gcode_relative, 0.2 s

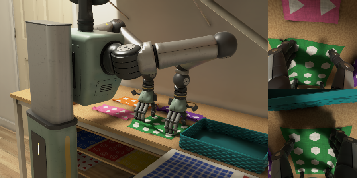R 434 -200 798, -1 0 -100, -99 -16 1, 105, tips 0 -61 146, 23 60 147, 0 62 147, -23 60 148. L 408 -18 799, 0 0 -100, 99 15 0, 98, tips 0 58 146, 23 -56 147, 0 -58 147, -23 -59 147. Base. Camera -649 -1022 1373, 66 69 -28, 73 -69 3

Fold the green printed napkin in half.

T1 G91 G1 X0.0 Y0.0 Z0.0 A0.0 B0.0 C0.0 S114.0
T1 M100 (thumb) 0.0 4.9 1.6
T1 M100 (index) 0.0 5.0 -2.1
T1 M100 (middle) 0.0 -6.6 1.6
T1 M100 (ring) 0.0 3.4 -1.7
T2 G91 G1 X0.0 Y0.0 Z0.0 A0.0 B0.0 C0.0 S115.0
T2 M100 (thumb) 0.0 -1.1 0.5
T2 M100 (index) 0.0 -4.0 -1.9
T2 M100 (middle) 0.0 0.4 -0.1
T2 M100 (ring) 0.0 3.8 0.8
